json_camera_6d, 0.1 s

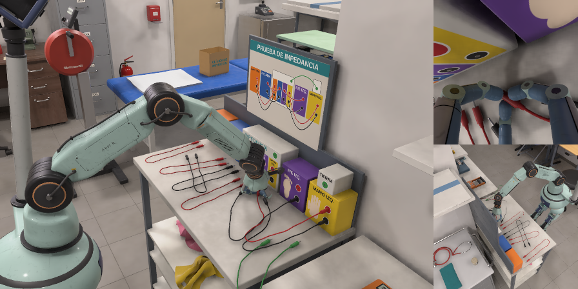R 160 177 1409, 19 54 82, -32 82 -47, 10, tips 0 -13 132, 11 6 132, -13 6 132. Camera 1677, 1 -88 -47
{"arm": {"position": [0.160, 0.177, 1.409], "rotation": [0.929, 0.174, -0.328, -0.320, 0.822, -0.471], "gripper": 0.010, "thumb": [0.000, -0.013, 0.132], "index": [0.011, 0.006, 0.132], "middle": [-0.013, 0.006, 0.132]}}

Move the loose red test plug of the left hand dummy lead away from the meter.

{"arm": {"position": [0.160, 0.171, 1.406], "rotation": [0.928, 0.174, -0.330, -0.321, 0.823, -0.469], "gripper": 0.000, "thumb": [0.000, -0.011, 0.130], "index": [0.006, 0.004, 0.130], "middle": [-0.007, 0.004, 0.129]}}
